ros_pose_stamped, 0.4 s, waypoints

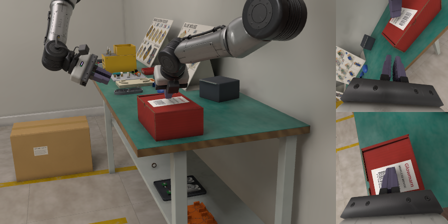R -25 -11 114, 14 65 -74, 98 -21 0, 0. L -180 125 150, 85 -29 -45, -53 -38 -76, 8. Base. Camera -491 -1083 395, 38 88 -28, 91 -40 -3
right_pose: {position: {x: -0.0247, y: -0.0107, z: 0.1141}, orientation: {x: -0.727, y: -0.585, z: -0.279, w: 0.226}}
right_gripper: {position: 0.0000}
left_pose: {position: {x: -0.1802, y: 0.1252, z: 0.1502}, orientation: {x: -0.665, y: 0.530, z: -0.495, w: 0.176}}
left_gripper: {position: 0.0085}
base: {forward: 0.0000, left: 0.0000, turn_left: 0.000}

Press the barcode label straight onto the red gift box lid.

right_pose: {position: {x: -0.0258, y: -0.0112, z: 0.1019}, orientation: {x: -0.727, y: -0.585, z: -0.279, w: 0.226}}
right_gripper: {position: 0.0007}
left_pose: {position: {x: -0.1823, y: 0.1395, z: 0.1544}, orientation: {x: -0.677, y: 0.524, z: -0.495, w: 0.146}}
left_gripper: {position: 0.0092}
base: {forward: -0.0001, left: -0.0002, turn_left: 0.000}
